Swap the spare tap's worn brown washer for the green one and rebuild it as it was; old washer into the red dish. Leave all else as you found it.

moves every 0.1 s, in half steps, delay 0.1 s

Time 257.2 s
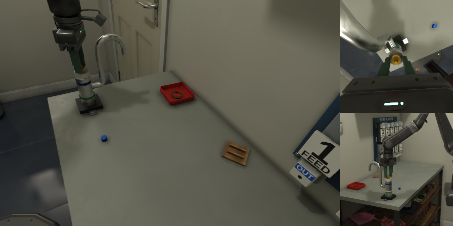C541 R435584396500600500522500403034e387465344

R500498497500386500500
R500498497500386500500
R498498499500386500500
R498498499500386500500
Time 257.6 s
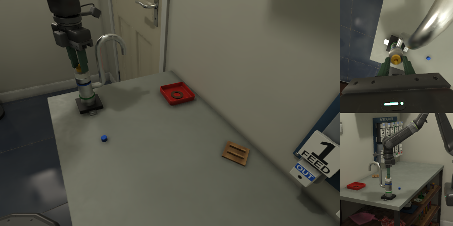C541 R434584396500600500589500454034e387465344

R501498498500386500500
R500498497500386500500
R498498499500386500500
R498498499500384500500
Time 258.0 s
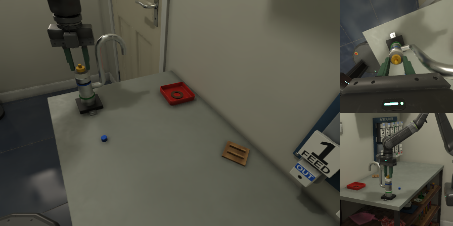C541 R435584396500600500592500538034e387465344

R500498497500384500500
R500498497500386500500
R498498499500386500500
R498500499500394500500
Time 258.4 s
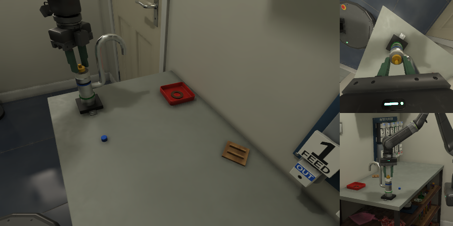C541 R434584396500600499531501595034e387465344

R500500497502434501500
R500498497502476501500
hold
hold
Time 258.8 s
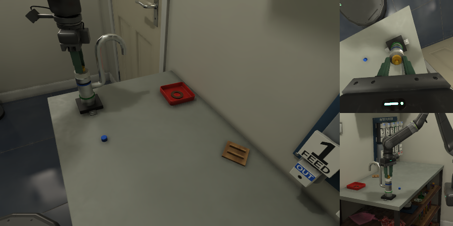C541 R434584396499600500480500598034e387465344

R498498499501502498466
R498498499501510498500
R498500499500548500500
R501500498500590500500
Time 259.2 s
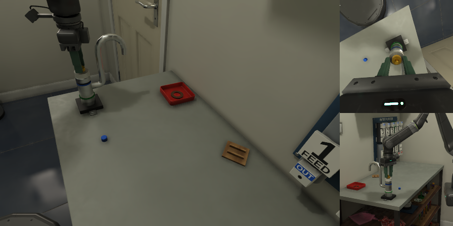C541 R434584396500600500483500598034e387465344

R501500498500610500500
R500498497500614500500
R500498497500614500500
R500498497500614500500
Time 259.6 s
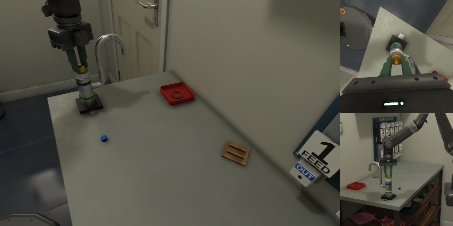C541 R434584397500600500555500583024e387465344

R500498497500616500500
R500498497500616500500
R500498497500614500500
R500498497500614500500
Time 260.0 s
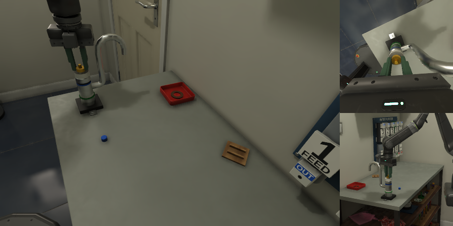C541 R434584397500600500599500512024e387465344

R500498497500614500500
R500498497500614500500
R500498497500616500500
R500498497502616501500
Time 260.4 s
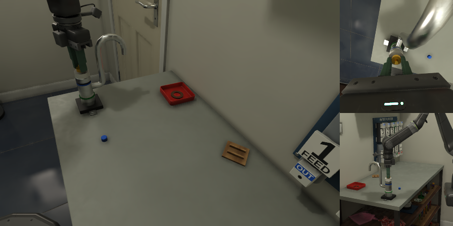C541 R434584397500600500574499432024e387465344

R500498497502614501500
R500498497500614500500
R500498497500614500500
R500498497500614500500
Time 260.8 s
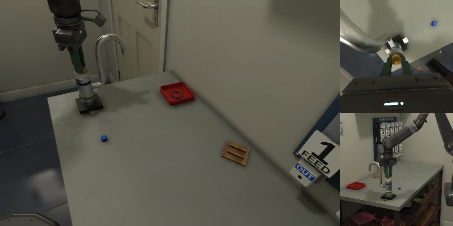C541 R434584397500600500496500400024e387465344

R500498497500614500500
R500498497500616500500
R500498497500616500500
R500498497500614500500
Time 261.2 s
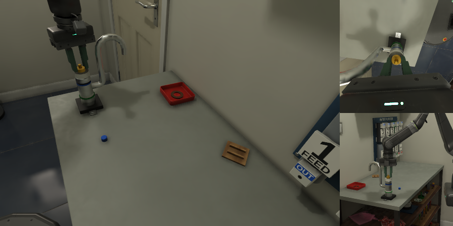C541 R434584397500600500421500439024e387465344

R500498497500614500500
R500498497500606500500
R500498497500566500500
R500498497500524500500
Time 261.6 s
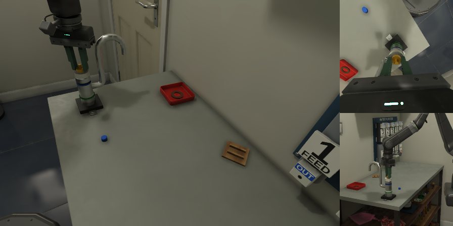C541 R434584397500600500402500518024e387465344

hold
hold
R500498497500500500510
R500498497500492500500
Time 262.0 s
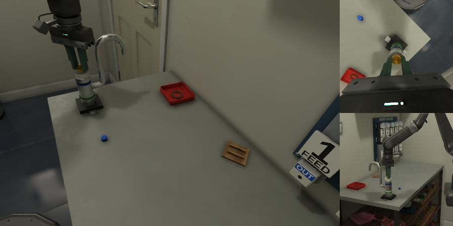C541 R434584397500600500404500528024e387465344

R500498497500452500500
R500498497500410500500
R500498497500392500500
R498498499500390500500
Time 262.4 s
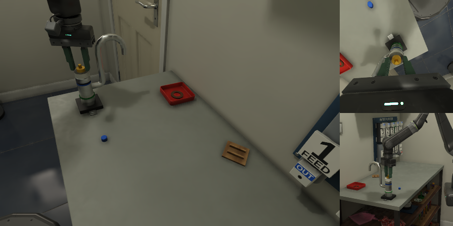C541 R434584396500600500401500483034e387465344

R498498499500388500500
R500498497500388500500
R500498497500388500500
R498498499500388500500
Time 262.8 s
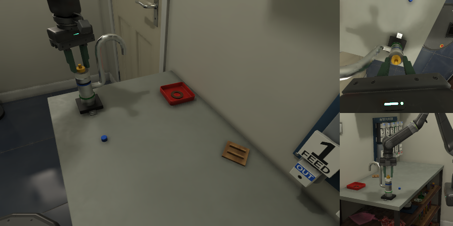C541 R434584396500600500447500415034e387465344

R498498499500388500500
R498498499500388500500
R500498497500390500500
R500500497500390500500
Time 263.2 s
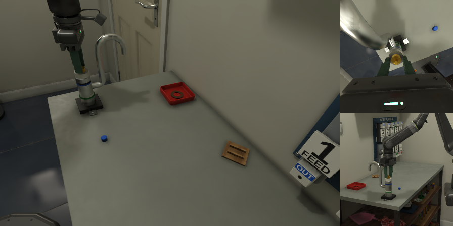C541 R434584396500600500528500404034e387465344

R500500497500388500500
R498498499500388500500
R498498499500388500500
R498498499500388500500
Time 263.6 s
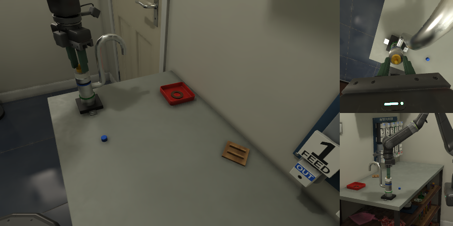C541 R434584396500600500590500457034e387465344

R501498498500388500500
R501498498500388500500
R498498499500388500500
R497498498500390500500
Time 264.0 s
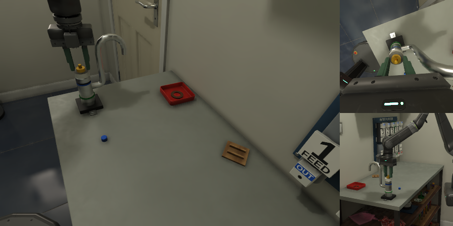C541 R435584396500600500592500540034e387465344

R500498497500390500500
R500498497500388500500
R498498499500388500500
R498498499500396500500
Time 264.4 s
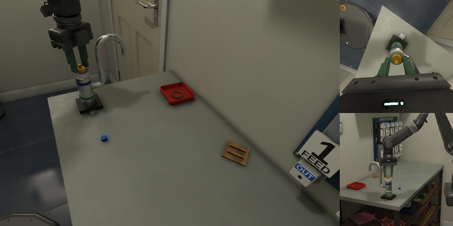C541 R434584396500600500532500595034e387465344

R500498497500436500500
R500500497500478500500
hold
hold
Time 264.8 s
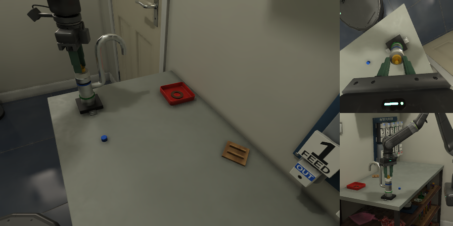C541 R434584396500600499493501600034e387465344

R498498499502500501466
R498498499502508501500
R501498498500548500500
R501498498498588499500
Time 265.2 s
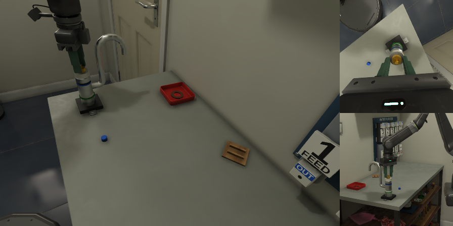C541 R434584396499600500500500600034e387465344

R498500499500606500500
R497500498501610498500
R500498497500612500500
R498498499500612500500
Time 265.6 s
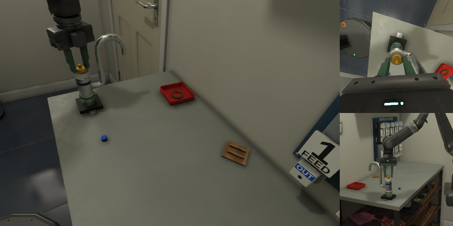C541 R434584396500600500571500570034e387465344

R500500497500612500500
R498500499500612500500
R498500499500612500500
R498500499500612500500
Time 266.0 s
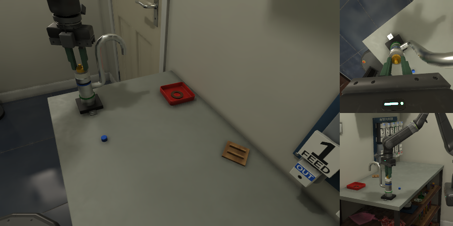C541 R434584396500600500600500493024e387465344

R500500497500612500500
R500500497500612500500
R500500497500612500500
R500500497500612500500
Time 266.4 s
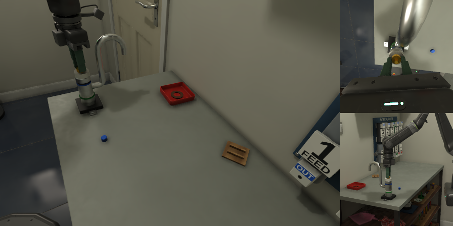C541 R434584397500600500561500420024e387465344

R500500497500612500500
R500500497500612500500
R500500497500612500500
R500500497500612500500
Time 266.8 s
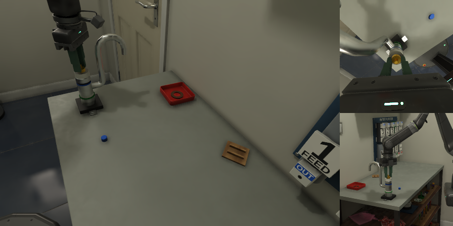C541 R434584397500600500480500402024e387465344

R501500496500610500500
R501500496500610500500
R501500496500612500500
R501500496500612500500
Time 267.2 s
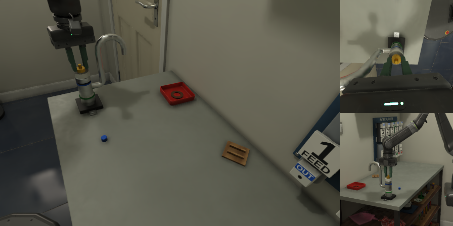C541 R434584397500600500414500449024e387465344

R499500494498612499500
R499500494498604499500
R499500494500566500500
R498500496500524500500
